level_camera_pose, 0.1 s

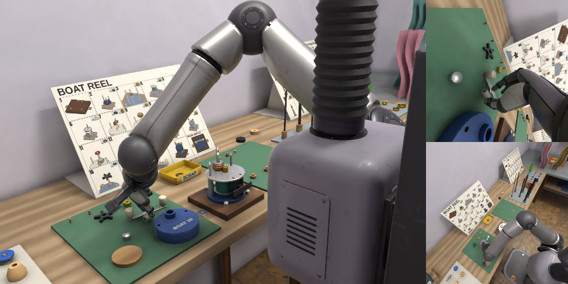R -164 402 683, 27 94 21, -64 1 77, 10, tips 13 23 104, 13 55 106, 5 37 63, -9 34 56. Base. Camera 429, -2 35 94, 100 5 0
R459601421527594521436501577010t500500500i500500500m500500500r500500500 B500500500

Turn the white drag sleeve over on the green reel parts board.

R459602421527594521436501577010t500500501
